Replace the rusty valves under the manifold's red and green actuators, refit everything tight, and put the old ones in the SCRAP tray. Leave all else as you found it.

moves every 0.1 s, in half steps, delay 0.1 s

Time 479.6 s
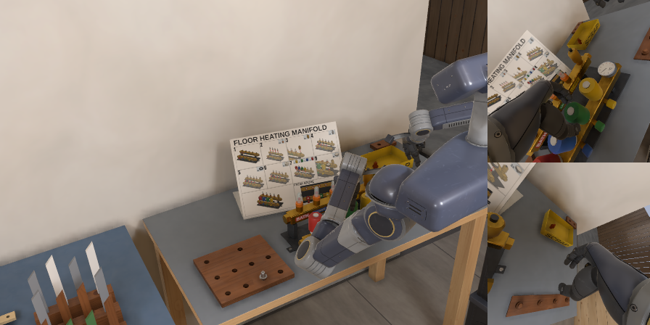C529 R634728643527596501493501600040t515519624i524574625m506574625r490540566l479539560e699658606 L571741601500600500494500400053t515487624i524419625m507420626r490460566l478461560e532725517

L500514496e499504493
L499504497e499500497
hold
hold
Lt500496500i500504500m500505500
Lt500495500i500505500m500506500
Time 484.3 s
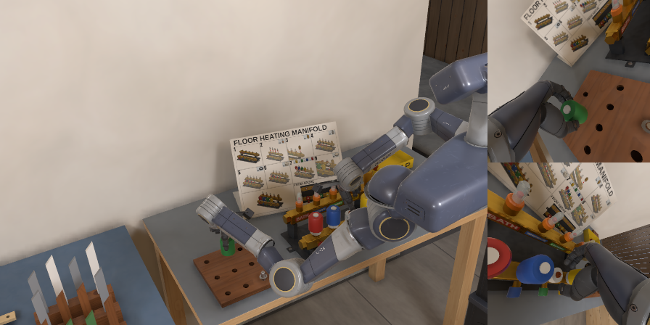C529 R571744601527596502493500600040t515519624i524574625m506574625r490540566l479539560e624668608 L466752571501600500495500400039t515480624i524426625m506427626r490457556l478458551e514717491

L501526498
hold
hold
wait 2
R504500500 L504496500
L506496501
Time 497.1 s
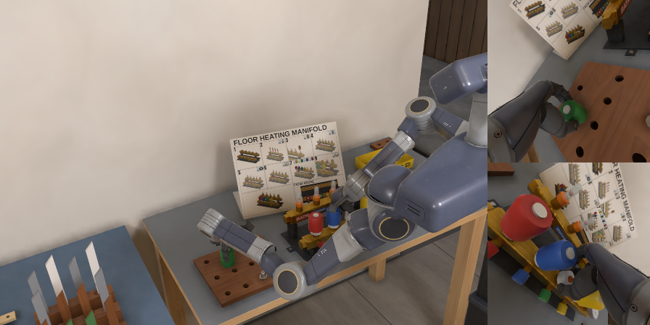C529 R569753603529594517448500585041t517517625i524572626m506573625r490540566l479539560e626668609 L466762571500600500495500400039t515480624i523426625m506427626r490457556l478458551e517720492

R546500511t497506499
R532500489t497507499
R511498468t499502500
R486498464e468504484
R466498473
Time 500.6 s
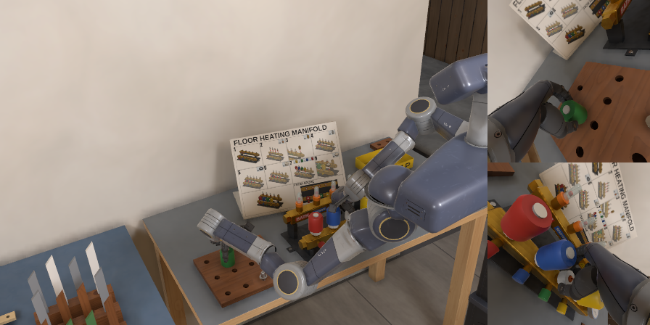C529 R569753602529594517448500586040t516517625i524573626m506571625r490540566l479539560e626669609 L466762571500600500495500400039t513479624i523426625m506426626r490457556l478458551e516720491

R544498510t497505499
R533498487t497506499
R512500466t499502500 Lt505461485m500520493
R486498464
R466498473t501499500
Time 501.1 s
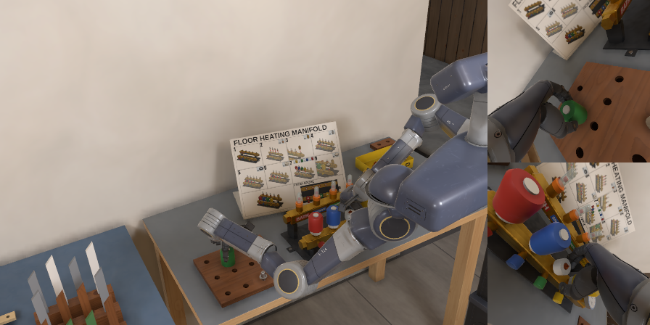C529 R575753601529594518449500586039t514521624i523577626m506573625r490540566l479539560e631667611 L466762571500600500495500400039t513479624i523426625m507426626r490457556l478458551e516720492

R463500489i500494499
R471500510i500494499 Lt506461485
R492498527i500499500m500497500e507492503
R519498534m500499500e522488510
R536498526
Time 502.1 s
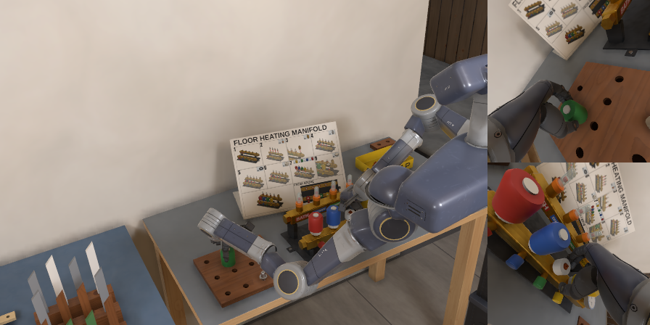C529 R574752601529594518449499586040t515521625i523578626m506573625r490540566l479539560e630668610 L466762571500600500495500400039t514480624i523426625m507426626r490457556l478458551e516721492

R461500488e469504485
R471498510i500494499e487502494 Lt506461485i497522494
R493498528i500499500e507496503
R519500534
R538498527t500501500i500501500
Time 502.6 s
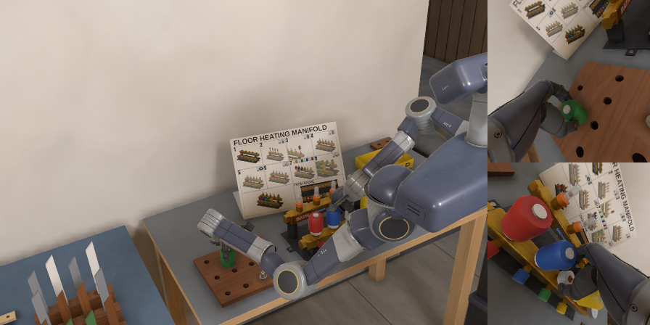C529 R569752602529594517448501586041t516518625i524573626m506573625r490540566l479539560e626668609 L466762571500600500495500400039t515480624i523426625m507427626r490457556l478458551e517720492

R546498511t498505499
R532498489t498506499
R511500468t499502500
R487498463e468504484
R466498473t500499500
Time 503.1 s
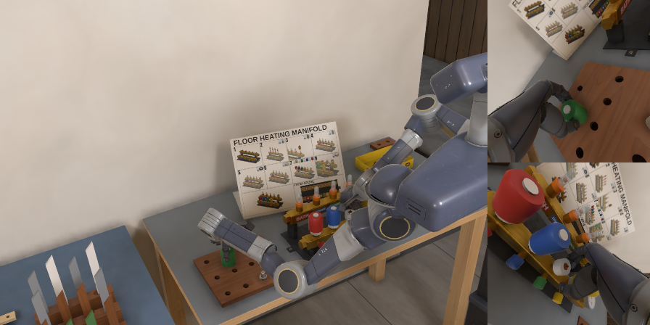C529 R575752601529594518449500586039t515521624i523577626m506573625r490540566l479539560e631668611 L466762571500600500495500400039t516480624i523426625m507427626r490457556l478458551e516720492

R463500489i501494499
R472500513i500495500
R492500530i500499500
R519498535
R536498526e532490516
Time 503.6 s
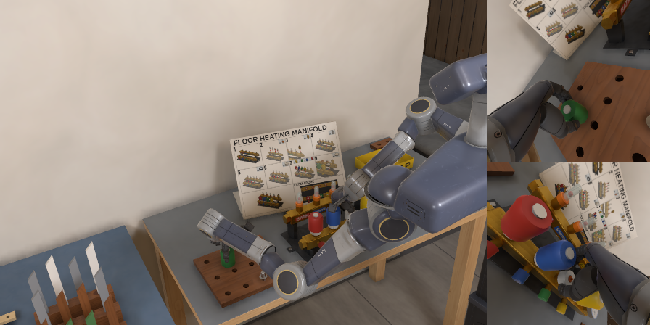C529 R569753603530594517448501586042t515516624i524573625m506573625r490540566l479539560e627669609 L466762571500600500495500400039t516480624i523426625m507427626r490457556l478458551e516720491

R543498507t500506500e527490513
R532500484t501506500e509494504 Le498498504
R512500466t500502500
R488498465t500499500
R466498473t500499500
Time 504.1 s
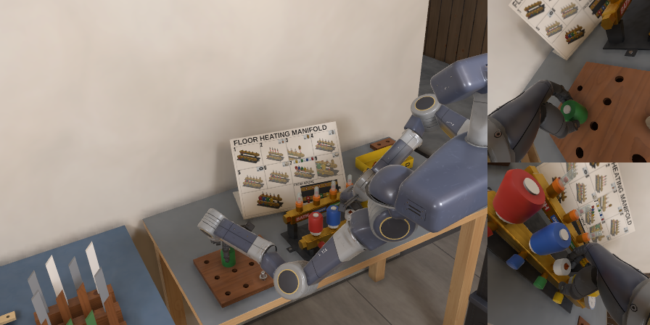C529 R575752601529594518448500586039t515522624i524578626m506573625r490540566l479539560e631668611 L466762571500600500495500400039t516480624i523426625m507427626r490457556l478458551e516720492

R465500490t500499500 Lt502461485i498521494
R473500514i499495500
R494500531i500499500e507494503
R519500534
R524498518i500501500
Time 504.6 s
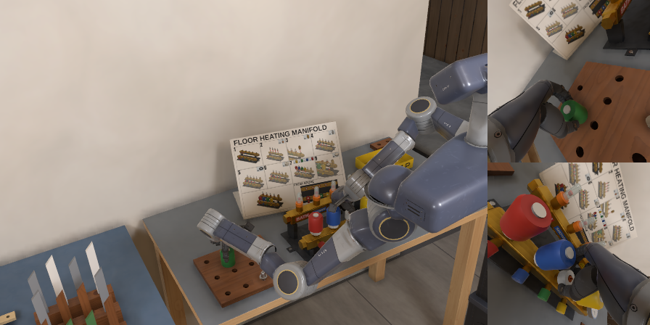C529 R569752603529594517448501586042t515516625i524572625m506573625r490540566l479539560e627669609 L466762571500600500495500400039t515480624i523426625m507427626r490457556l478458551e516720492

R513498491t500506500
R502498477t500506499
hold
R501500494t500500499
Rt500498500
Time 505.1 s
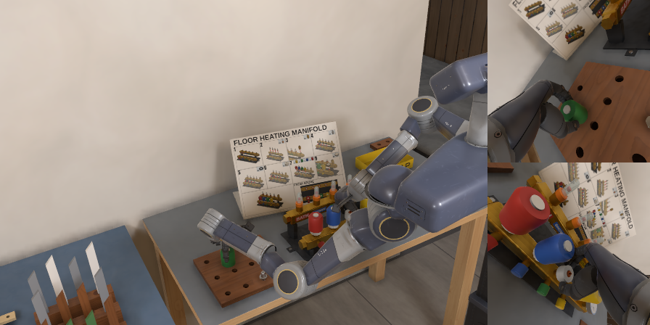C529 R571752601529594518448500586036t515522624i524573626m506573625r490540566l479539560e628668610 L466762571500600500495500400039t515480624i523426625m507427626r490457556l478458551e516720492

hold
Rt500503501i500495500m500495500 Lt502479495i498511498m500510497
R503498499 Lt500499500i500500501m500501500
Rt500504500i500494500m500495500 Lt500501500i500498500m500499500
Rt500505500i500497500m500495500 Lt500502500i500497500m500497500
Rt500502500i500498500m500499500 Lt500503500i500497500m500496500
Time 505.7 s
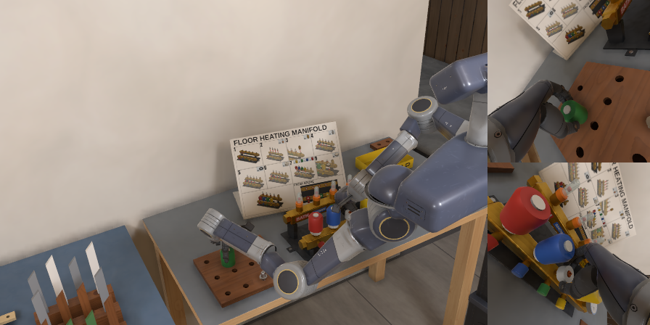C529 R571752601529594518448500586031t515523625i524569626m506569625r490540566l479539560e628669610 L466762571500600500495500400043t515482625i524425626m507426626r490457556l478458551e516720492

Rt501510498i499495498m500496498r500500499l500500499 Lt500507500i500493500m500493500r500501502l500501501
Rt502519495i499490497m500492497r500500497l500500497 Lt500505500i500495500m500495500r500502506l501503503
Rt502524493i499488497m500490496l501500497 Lt500502500i500499500m500498500r500501505l500501504
Rt502522493r500500497 Lm499500499r500501503l500501503
Rt502523493i498487496m499489496r500500497l501501497 Lt500499500r500500502l500499504
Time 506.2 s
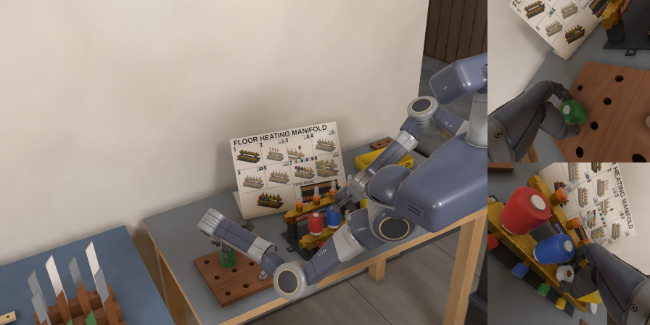C529 R571752601529594517448500586027t515526624i524568625m506567625r490540563l479539557e628669610 L466762571500600500495500400055t515488624i524419626m507419626r490459561l478460554e516720492

Rt503522493 L503486499r500500502
Rr500500497l500500498 L503462499t500499500r500500502
R503498499r500500497l500500498 L510438503r500500502l500500501
R503496499 L526420506r500500502
R503494499 L546418511m500501500r500500502l500501501
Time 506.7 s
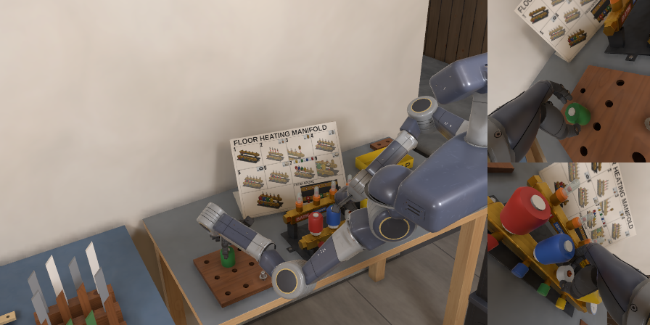C529 R571752601529594517448500586026t515526624i524568625m505567625r490540559l479540553e628668610 L468753571500600500495500400053t515487625i524420626m506419625r490459564l478460558e515718491

R503490499r500501498l500501499 L567428518r500500502
R503482499 L584444524e504504502
R502470501 L594456527l501500501
R504452502r499501499l500501499e506468501 L598464527
R507430503e514454502 L602472529
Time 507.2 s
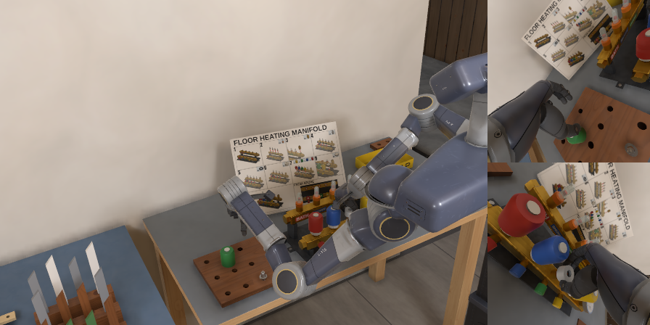C529 R571747601529594517448500586026t515526624i524568625m505567625r491541557l479541552e629664610 L487737577500600500495500400053t515487625i524420626m506420625r490459566l479461559e517721491

R515420510e531450508 L602476529
R530424521r500502499e546452511 L602480529
R545440535e562458514 L603484529
R562466552e578472517 L605488530
R573488561e590480516 L603490529500502500500
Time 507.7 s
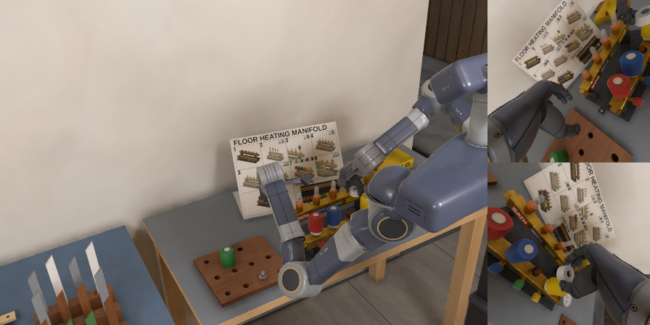C529 R578729607529594518448500586026t515526624i524568625m505567625r490543556l478542551e644652613 L515732585500600500495500400053t515487625i524420626m506420625r490459566l479460559e521724497

R578498564e594486512 L603492529
R580504565e595492505 L603492529
R580508565e596490499 L602494527
R580514565e592494493 L602496527
R578518564e595516492 L602498529
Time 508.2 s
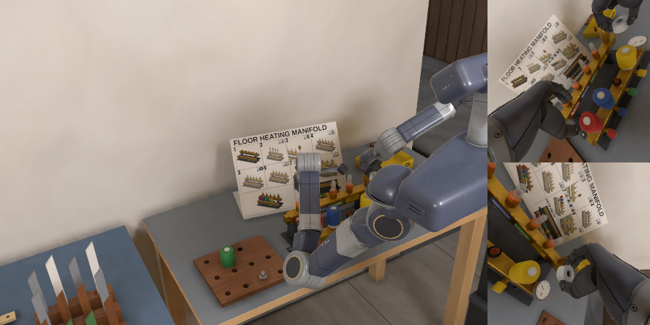C529 R599730625529594517448500586026t515526624i524568625m505566625r490543556l478542551e670649614 L543730593500600500494500400053t515487625i524420626m506420625r490459566l479460559e525724508

R576524563e594536489 L600502528
R574530562e583530484 L600510528
R574540560e569522482 L586526524
R569548555e554524484 L565546518
R561560549e544532488 L539556507
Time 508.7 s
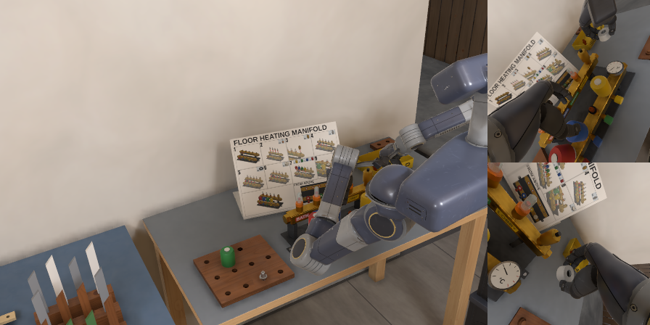C529 R618737641529594517448500586026t515526624i524568625m505566625r490543556l478542551e688655611 L566733600500600500494500400053t515487625i524420626m506420625r490459566l479460559e530723518

R551572542e528544493 L517554501
R540580532e514556498 L503540499
R529584523e506560501 Le504510491
R518578513e499558502 Le502502496
R509562504e495550502 L499498497
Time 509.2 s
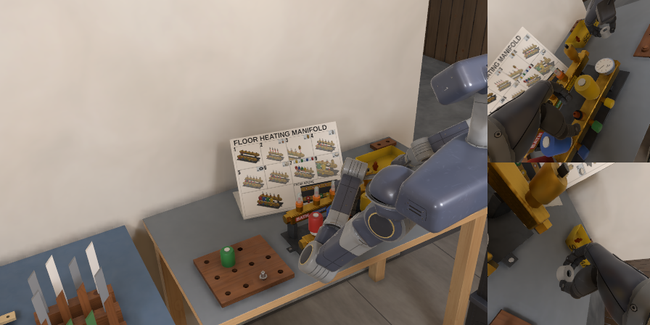C529 R632760653529594517448501586026t515526624i524568625m505566625r490543556l478542551e696670609 L572744602500600500494500400053t515487625i524420626m506420625r490459566l479460559e534728515

R503540499
R499516497
hold
hold
hold
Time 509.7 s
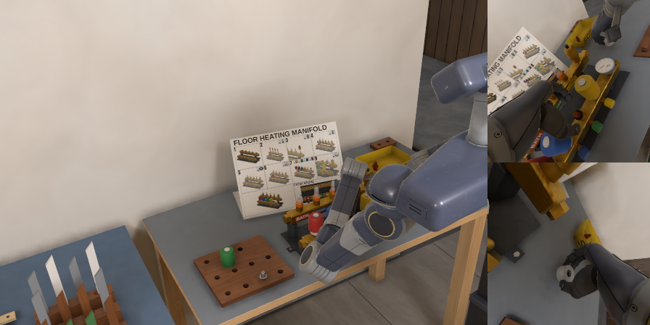C529 R632768653529594517448500586026t515526624i524568625m505566625r490543556l478542551e695674609 L572744602500600500494500400053t515487625i524420626m506420625r490459566l479460559e534728515

hold
R499496497 L497498496
R497496496 L495500496
R497496496
hold
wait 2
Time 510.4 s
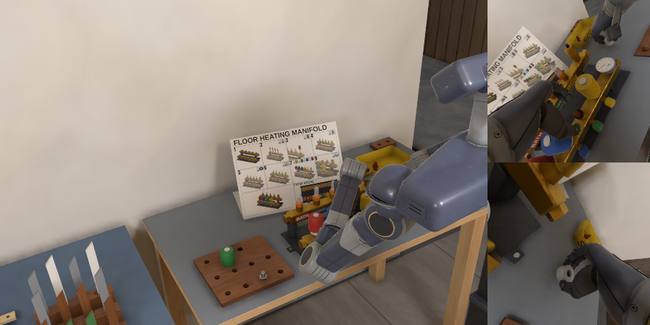C529 R632767653529594517448500586026t515526624i524568625m505566625r490543556l478542551e695674609 L571745602500600500494500400053t515487625i524420626m506420625r490459566l479460559e534728514

R499512497 L500516496t500492500i500508500m500508500
R499524497 L500534496t500488500i500512500m500512500
R500526496501502498500 L497538496t500498500i500501500m500501500
R502520496 L499532497t501491498i500504499m500504499r500500498l500500499
R501512498 L499518497t500496500i500504500m500503500r500501500l500501500
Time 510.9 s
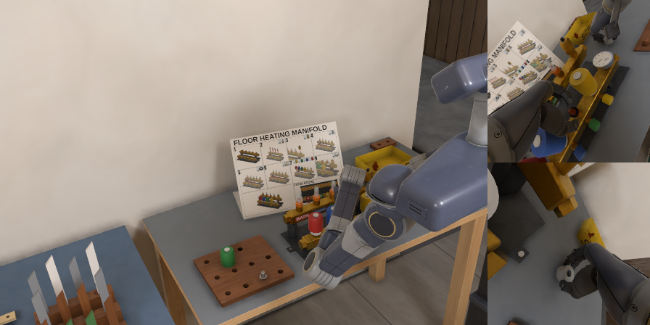C529 R632772653530594517449500586026t515526624i524568625m505566625r490543556l478542551e694678609 L571751601500600500494500400038t515480625i524426626m506427625r490459566l479460559e536731512

Lt500493499i500507499m500505499r500500499l500500499
Lt499501501i500502500m500501501r500500501l500500501
Lt500496499i500503499m500502499r499500500l501500500
R499498497t501522493i498486496m501491496 Lt500499500i500502500m500502500r500500501l500500501
Lt500496500i500504500m500504500
hold
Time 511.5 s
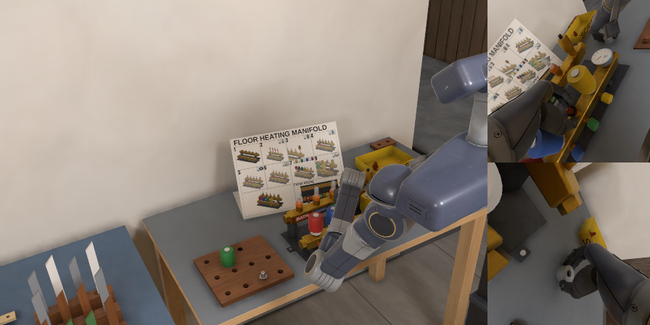C529 R632773653530594517449500586026t515526624i524567625m506566625r490543556l478542551e694679609 L571753601500600500494500400024t515472624i524434625m506432624r490460566l479461559e537732510

Lt500497500i500504500m500504500
Lt500497500i500504500m500504500
Lt500501500i500499500m500504500
Rt504522494 Lt500499500i499500500m501500500
Lt500494498i499502499m500501499r500500498l500500499
Lr500500497l501500497
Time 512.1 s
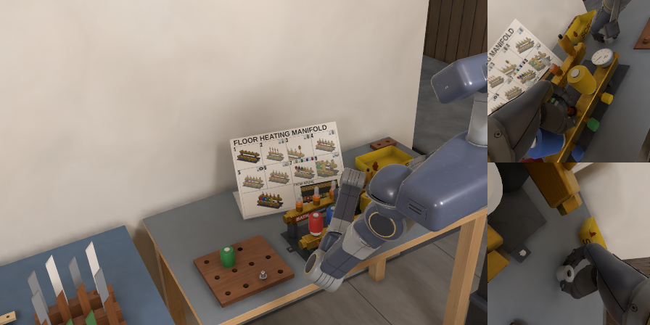C529 R632773653530594517449500586026t514526624i524567625m507567625r490543556l478542551e694679609 L571753601500600500494500400020t515471624i523437625m506437625r490460566l479461560e537731510

Lt500496499
Lm500502499r500500497l500500497
Lr500500497
L499496497t501496499l500499498
L499492497500498500500i500503500r499499498
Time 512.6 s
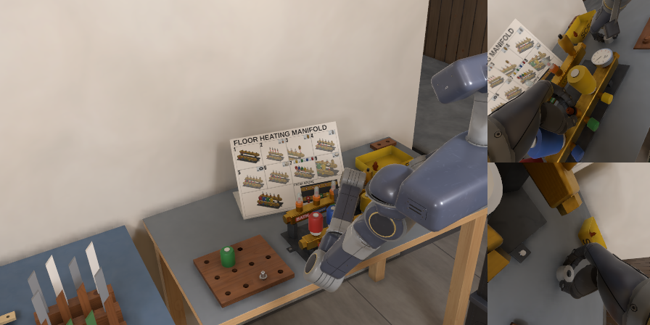C529 R632773653530594517449500586026t514526624i524567625m507567625r490543556l478542551e694679609 L571753601500600500494500400018t515470624i523437625m506437625r490460562l479461556e537731510

L499486497l500499499
L499484497l500500499
L499488497r500499499
hold
hold
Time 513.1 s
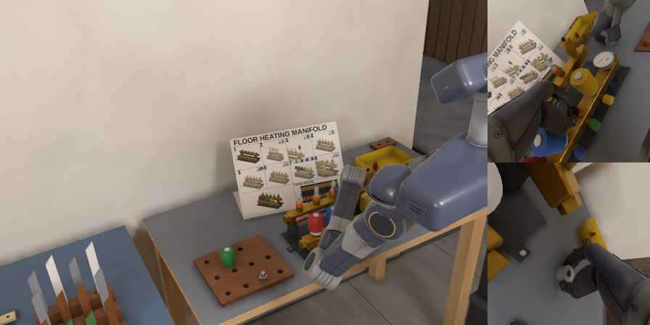C529 R632773653530594517449500586026t514526624i524567625m507567624r490543556l478542551e694679609 L571750601500600500495500400018t515470624i524437626m506437625r490459560l478460554e536731512

Rt504523493m499491497 Lt500495499m500502499r500500499
Rt503518495i498490497m500493498 Ll501500499
Rt501506499i499497499m500498499
Rt500499500i500501500m500501500 Lt500494499i500503499m500503500r500499499l500499499
Rt500498500i500502500m500502500
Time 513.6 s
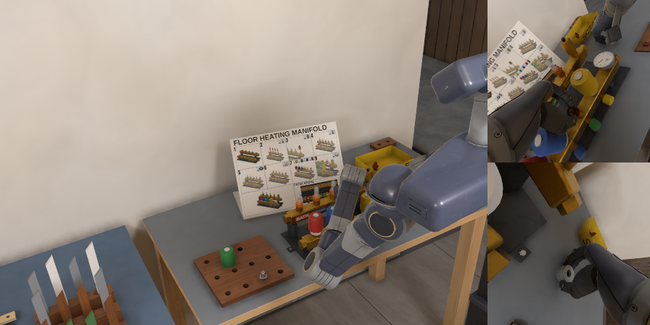C529 R632773653530594517449500586028t515525624i524568625m506567625r490543556l478542551e694679609 L571750601500600500495500400018t515469624i524437626m506437625r490459559l479460553e536731512

Rt500497500i500503500m500503500 Li499504499
Rt500496500i500504500m500504500 Lm500503499
Rt500496500i500504500m500505500r500498504l500500503 Lr500500499
Rl500499503
Rr500498507l501498506
